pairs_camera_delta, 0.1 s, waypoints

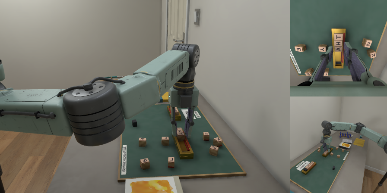R 118 110 762, 1 94 35, 100 -3 6, 31. Base. Camera 1226, -1 -94 -35

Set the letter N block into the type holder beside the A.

position x=+10 y=-14 z=-12 rotation rx=+0.2 ry=-0.2 rz=+0.3 grip=+7 | base forward=-1 left=+0 turn_left=+0.0
